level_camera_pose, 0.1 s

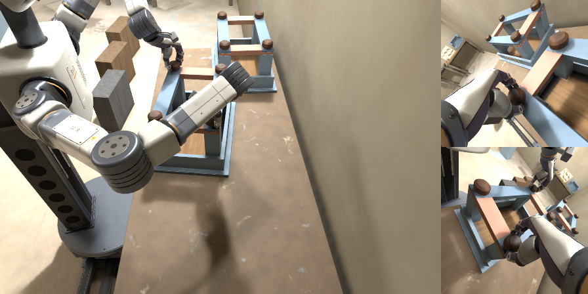R -31 603 684, 0 100 -1, -47 0 88, 39, tips 14 20 124, 24 74 125, 6 74 125, -10 40 61, -21 40 55. L -182 602 991, 0 100 0, -49 0 -87, 39, tips 16 -19 124, 23 -74 125, 6 -74 125, -10 -40 61, -21 -40 55. Camera 821, -1 73 68, 100 1 0
R492651421500600499453500588039t500500500i500500500m500500500r500500500l500500500 L455650498500600500451500413039t500500500i500500500m500500500r500500500l500500500

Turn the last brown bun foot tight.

R492651421500600499498501600025t501509499i499494499m500494498r500500498l500500498 L455650498500600500417500444025t500489499i499506499m500505499r500500499l500500499
